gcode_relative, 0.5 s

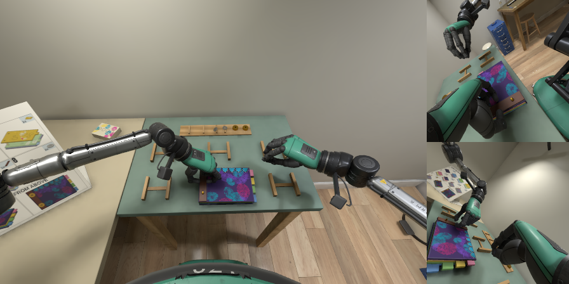R 411 -165 110, 34 54 -77, 40 66 64, 0, tips 15 41 124, 22 51 125, 4 50 125, -13 51 122, -27 53 109. L 371 31 33, -11 3 -99, -4 100 4, 10, tips 18 -28 107, 18 -63 108, 6 -44 65, -10 -42 58, -22 -41 52. Base. Head 0 48. Camera 98 0 565, 64 0 -77, 0 -100 0

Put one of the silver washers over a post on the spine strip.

T2 G91 G1 X-0.2 Y-0.3 Z13.7 A0.0 B0.0 C0.0 S17.8
T2 M100 (thumb) -1.0 3.2 -0.1
T2 M100 (index) -1.0 -6.3 0.0
T2 M100 (middle) 0.0 0.4 8.8
T2 M100 (ring) -0.2 0.1 4.3
T2 M100 (little) -0.3 1.0 4.0
